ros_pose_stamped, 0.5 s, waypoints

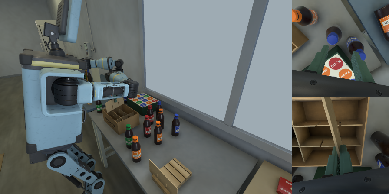R 371 94 945, 1 0 -100, -26 97 0, 3. L 529 298 996, -5 7 -100, 76 65 1, 47. Base. Camera -25 -883 1444, 54 73 -42, 80 -60 -3
right_pose: {position: {x: 0.3710, y: 0.0940, z: 0.9455}, orientation: {x: -0.129, y: 0.992, z: -0.001, w: 0.005}}
right_gripper: {position: 0.0028}
left_pose: {position: {x: 0.5285, y: 0.2977, z: 0.9958}, orientation: {x: -0.418, y: -0.907, z: -0.021, w: 0.040}}
left_gripper: {position: 0.0469}
base: {forward: 0.0000, left: 0.0000, turn_left: 0.000}

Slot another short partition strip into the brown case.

right_pose: {position: {x: 0.3709, y: 0.0938, z: 0.9306}, orientation: {x: -0.063, y: 0.998, z: -0.002, w: 0.004}}
right_gripper: {position: 0.0038}
left_pose: {position: {x: 0.5285, y: 0.2978, z: 0.9958}, orientation: {x: -0.418, y: -0.907, z: -0.021, w: 0.040}}
base: {forward: -0.0001, left: 0.0000, turn_left: 0.000}
